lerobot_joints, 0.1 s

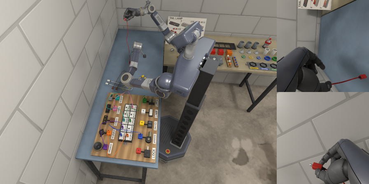R joints 38 82 -32 66 106 -64 26, 613 -155 560, 2 96 -30, 93 9 35, 3, tips 17 33 124, 16 57 126, 7 45 63, -10 43 56, -22 42 51. L joints -5 74 -66 71 54 -57 -38, 563 -194 240, 62 -6 -78, 9 100 0, 19, tips 15 -23 125, 15 -70 125, 6 -44 74, -10 -40 66, -21 -39 59. Torso joints 648. Base. Camera -137 907 1289, 32 -53 -79, -86 -51 0
{"right_j1.pos": 38.1, "right_j2.pos": 81.7, "right_j3.pos": -32.1, "right_j4.pos": 66.5, "right_j5.pos": 105.9, "right_j6.pos": -63.7, "right_j7.pos": 26.0, "right_grip.pos": 3, "right_thumb_x.pos": 17.0, "right_thumb_y.pos": 33.5, "right_thumb_z.pos": 124.0, "right_index_x.pos": 15.8, "right_index_y.pos": 57.3, "right_index_z.pos": 125.6, "right_middle_x.pos": 6.7, "right_middle_y.pos": 44.9, "right_middle_z.pos": 62.7, "right_ring_x.pos": -10.4, "right_ring_y.pos": 43.2, "right_ring_z.pos": 56.0, "right_little_x.pos": -21.9, "right_little_y.pos": 41.5, "right_little_z.pos": 51.0, "left_j1.pos": -4.8, "left_j2.pos": 74.3, "left_j3.pos": -65.7, "left_j4.pos": 71.2, "left_j5.pos": 53.6, "left_j6.pos": -56.7, "left_j7.pos": -37.5, "left_grip.pos": 20, "left_thumb_x.pos": 15.0, "left_thumb_y.pos": -23.1, "left_thumb_z.pos": 124.5, "left_index_x.pos": 15.4, "left_index_y.pos": -70.1, "left_index_z.pos": 125.4, "left_middle_x.pos": 5.9, "left_middle_y.pos": -43.8, "left_middle_z.pos": 74.2, "left_ring_x.pos": -9.8, "left_ring_y.pos": -39.9, "left_ring_z.pos": 66.3, "left_little_x.pos": -21.2, "left_little_y.pos": -39.3, "left_little_z.pos": 59.5, "t1.pos": 648.1, "forward.pos": 0.0, "left.pos": 0.0, "turn_left.pos": 0.0}

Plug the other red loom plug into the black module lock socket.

{"right_j1.pos": 38.0, "right_j2.pos": 81.7, "right_j3.pos": -32.1, "right_j4.pos": 66.5, "right_j5.pos": 105.9, "right_j6.pos": -63.7, "right_j7.pos": 26.1, "right_grip.pos": 0, "right_thumb_x.pos": 18.5, "right_thumb_y.pos": 46.3, "right_thumb_z.pos": 119.9, "right_index_x.pos": 17.9, "right_index_y.pos": 45.0, "right_index_z.pos": 121.4, "right_middle_x.pos": 6.7, "right_middle_y.pos": 44.9, "right_middle_z.pos": 62.6, "right_ring_x.pos": -10.8, "right_ring_y.pos": 42.7, "right_ring_z.pos": 55.6, "right_little_x.pos": -21.5, "right_little_y.pos": 41.5, "right_little_z.pos": 51.0, "left_j1.pos": -2.3, "left_j2.pos": 69.7, "left_j3.pos": -67.6, "left_j4.pos": 73.2, "left_j5.pos": 51.0, "left_j6.pos": -52.0, "left_j7.pos": -40.6, "left_grip.pos": 20, "left_thumb_x.pos": 15.2, "left_thumb_y.pos": -23.1, "left_thumb_z.pos": 124.5, "left_index_x.pos": 15.2, "left_index_y.pos": -70.3, "left_index_z.pos": 125.4, "left_middle_x.pos": 6.3, "left_middle_y.pos": -43.8, "left_middle_z.pos": 74.2, "left_ring_x.pos": -9.8, "left_ring_y.pos": -40.0, "left_ring_z.pos": 65.6, "left_little_x.pos": -21.1, "left_little_y.pos": -39.3, "left_little_z.pos": 59.6, "t1.pos": 647.9, "forward.pos": -0.1, "left.pos": 0.1, "turn_left.pos": 0.0}
